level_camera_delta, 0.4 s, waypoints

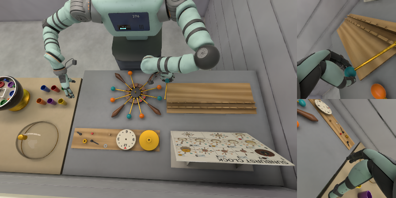R -495 779 371, -1 100 0, 7 0 -100, 81, tips 13 -10 103, 18 89 104, 3 90 105. L 64 811 428, 2 100 4, -100 2 -7, 20, tips 12 -23 104, 20 -56 105, 5 -56 105. Base. Camera 1619, -6 93 36, 100 6 0

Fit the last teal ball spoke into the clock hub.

R500500500 L376508572506507499485t502482494i498511497m500509497 B500500500
